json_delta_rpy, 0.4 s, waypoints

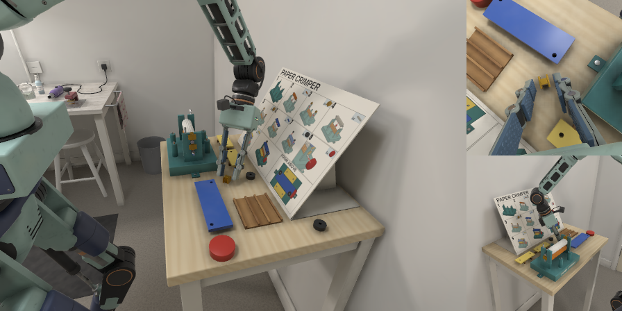R 479 58 34, -29 -36 -89, -78 63 0, 33. Base. Camera 329 -490 399, 25 84 -49, 96 -27 2

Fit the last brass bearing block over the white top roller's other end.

{"arm": {"position": {"x": -0.2, "y": -0.3, "z": -2.1}, "rotation": {"roll": 0.0, "pitch": -0.1, "yaw": 0.0}, "grip": 0.09}, "base": {"forward": -0.1, "left": 0.0, "turn_left": 0.0}}
